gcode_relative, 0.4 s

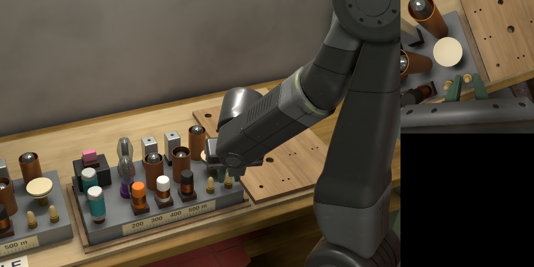R 393 21 887, 32 -13 -94, -38 -93 0, 23. Base. Camera -268 468 1575, 70 -40 -59, -49 -87 1

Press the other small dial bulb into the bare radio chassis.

G91 G1 X6.1 Y8.8 Z57.3 A1.9 B5.5 C4.2 S22.8
